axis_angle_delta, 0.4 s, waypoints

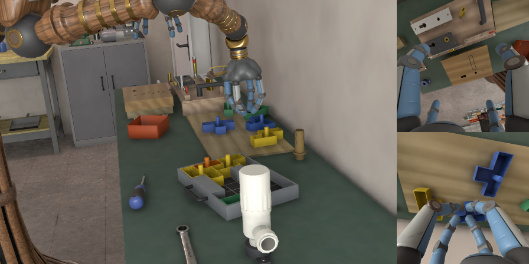R 717 -417 96, 8 -3 -100, 89 46 5, 26, tips 0 -23 178, 23 0 179, 0 23 179, -23 0 179. L 747 170 325, 0 0 -100, 0 -100 0, 195, tips 0 110 179, 110 0 179, 0 -110 179, -110 0 179. Base. Camera -315 -1627 551, 53 78 -31, 81 -58 -8

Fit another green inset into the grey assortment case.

right position: 12.8 10.4 0.0; rotation: -0.13 -0.49 -0.86 5.9; gripper: 2.6; thumb: 0.0 0.0 0.0; index: 0.1 0.0 0.0; middle: 0.0 0.1 0.0; ring: 0.0 0.0 0.0
left position: 0.0 0.1 0.0
base: 0.0 0.0 0.0
